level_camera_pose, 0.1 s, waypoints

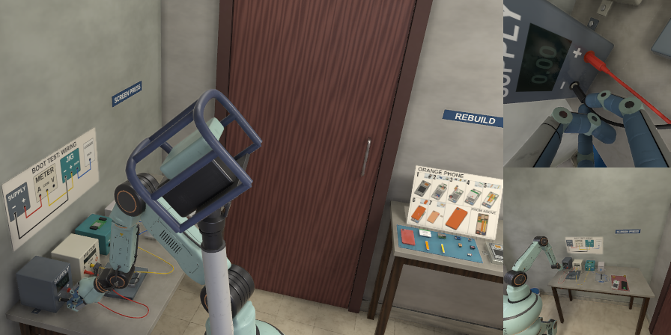R -540 1161 1238, -76 64 13, 61 76 -19, 12, tips 0 25 108, 9 2 142, -8 1 142. Base. Camera 2006, 3 43 90, 100 -8 0
R365790559424564513561576481012t500500500i500500500m500500500 B500500500

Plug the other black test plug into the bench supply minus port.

R365790560424564513561576481000i488498494m512498494
